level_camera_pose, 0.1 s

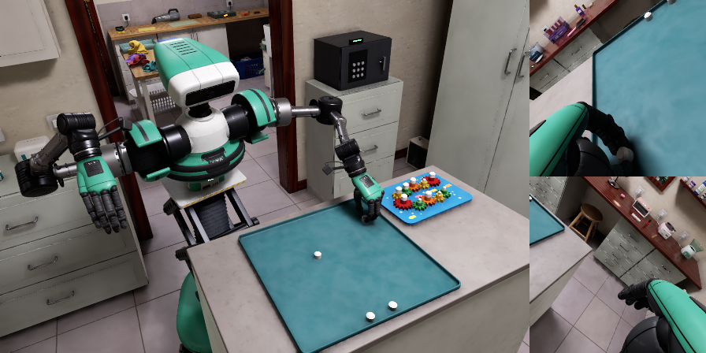R -392 517 722, -1 100 0, 50 0 -87, 96, tips 15 -12 123, 21 106 124, 4 106 125, -13 107 122, -28 104 102. L 267 772 975, 1 100 0, -56 1 83, 14, tips 16 -32 124, 24 -61 125, 7 -59 126, -9 -40 62, -21 -39 56. Base. Camera 1665, -4 52 85, 100 7 0
R402629431499600500550500413096t500500500i500500500m500500500r500500500l500500500 L567693494501600500444501583014t500500500i500500500m500500500r500500500l500500500 B500500500

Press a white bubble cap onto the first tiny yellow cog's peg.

L568689494501600500443501582000t500494499i500502499m499503499r499499499l500499499
